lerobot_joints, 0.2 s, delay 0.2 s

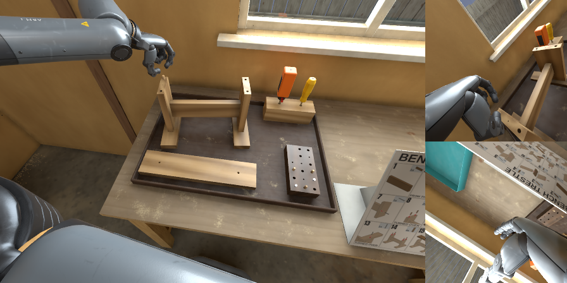R joints 89 115 -93 126 67 -34 -133, 615 -426 1238, 100 3 0, 0 0 -100, 90, tips 17 -7 124, 28 99 125, 6 100 124, -17 101 121. L joints 90 99 -96 119 77 -38 37, 595 328 1108, 6 -1 -100, -98 21 -6, 8, tips 17 -28 107, 25 -63 109, 6 -44 75, -13 -40 66. Torso joints 717. Base. Camera 121 22 1463, 57 17 -80, 29 -96 0
{"right_j1.pos": 89.3, "right_j2.pos": 115.5, "right_j3.pos": -92.9, "right_j4.pos": 126.2, "right_j5.pos": 67.0, "right_j6.pos": -34.0, "right_j7.pos": -133.2, "right_grip.pos": 94, "right_thumb_x.pos": 16.5, "right_thumb_y.pos": -6.6, "right_thumb_z.pos": 123.7, "right_index_x.pos": 28.4, "right_index_y.pos": 99.5, "right_index_z.pos": 124.9, "right_middle_x.pos": 5.6, "right_middle_y.pos": 100.3, "right_middle_z.pos": 124.3, "right_ring_x.pos": -17.4, "right_ring_y.pos": 100.7, "right_ring_z.pos": 121.4, "left_j1.pos": 89.6, "left_j2.pos": 99.3, "left_j3.pos": -96.4, "left_j4.pos": 119.2, "left_j5.pos": 76.8, "left_j6.pos": -38.2, "left_j7.pos": 36.8, "left_grip.pos": 9, "left_thumb_x.pos": 17.1, "left_thumb_y.pos": -28.4, "left_thumb_z.pos": 107.5, "left_index_x.pos": 25.4, "left_index_y.pos": -62.8, "left_index_z.pos": 108.6, "left_middle_x.pos": 5.6, "left_middle_y.pos": -43.7, "left_middle_z.pos": 74.7, "left_ring_x.pos": -13.1, "left_ring_y.pos": -40.3, "left_ring_z.pos": 66.3, "t1.pos": 717.3, "forward.pos": 0.0, "left.pos": 0.0, "turn_left.pos": 0.0}

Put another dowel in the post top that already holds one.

{"right_j1.pos": 89.2, "right_j2.pos": 115.3, "right_j3.pos": -93.0, "right_j4.pos": 126.1, "right_j5.pos": 66.7, "right_j6.pos": -33.9, "right_j7.pos": -133.0, "right_grip.pos": 94, "right_thumb_x.pos": 16.4, "right_thumb_y.pos": -6.6, "right_thumb_z.pos": 124.2, "right_index_x.pos": 28.5, "right_index_y.pos": 99.5, "right_index_z.pos": 124.9, "right_middle_x.pos": 5.6, "right_middle_y.pos": 100.6, "right_middle_z.pos": 124.6, "right_ring_x.pos": -17.7, "right_ring_y.pos": 100.5, "right_ring_z.pos": 121.5, "left_j1.pos": 92.2, "left_j2.pos": 92.7, "left_j3.pos": -96.7, "left_j4.pos": 127.4, "left_j5.pos": 67.5, "left_j6.pos": -42.2, "left_j7.pos": 50.5, "left_grip.pos": 8, "left_thumb_x.pos": 17.6, "left_thumb_y.pos": -29.3, "left_thumb_z.pos": 107.9, "left_index_x.pos": 25.3, "left_index_y.pos": -63.4, "left_index_z.pos": 109.0, "left_middle_x.pos": 5.6, "left_middle_y.pos": -43.9, "left_middle_z.pos": 75.3, "left_ring_x.pos": -13.1, "left_ring_y.pos": -40.3, "left_ring_z.pos": 67.2, "t1.pos": 718.4, "forward.pos": 0.0, "left.pos": 0.0, "turn_left.pos": 0.0}
